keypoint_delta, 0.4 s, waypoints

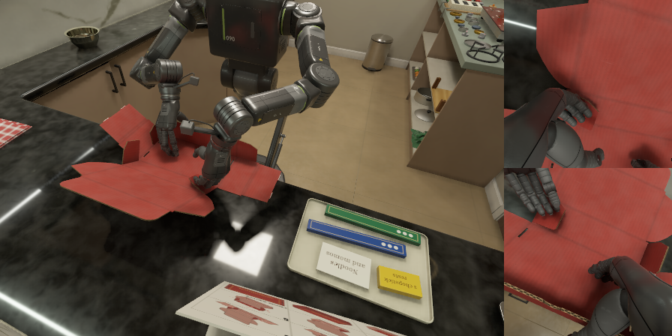R -203 589 712, 33 94 3, -38 16 -91, 96, tips 15 -8 123, 21 106 124, 4 106 125, -12 107 123, -28 103 103. L -131 545 547, -54 62 57, -12 -72 68, 50, tips 15 -15 124, 21 -80 125, 4 -80 125, -13 -80 121, -27 -82 109. Base. Camera 621, 3 71 71, 100 -4 0

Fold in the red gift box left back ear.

R497513496504491510507502511t500500501i500500500m501500500r496508497l500501500 L537478518508522493495509469t500501500i501499500m500500500r500500500l500500500 B500500500
